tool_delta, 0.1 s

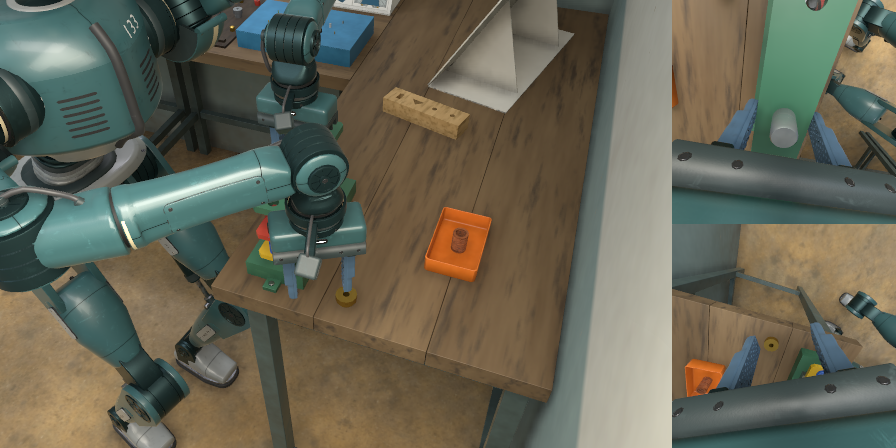R -31 614 508, 0 100 2, -99 0 -15, 60. L -65 608 756, 0 100 1, -93 0 36, 58. Base. Camera 765, -1 70 71, 100 2 0

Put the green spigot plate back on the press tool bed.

R500501500 L501501507500500500489 B500500500
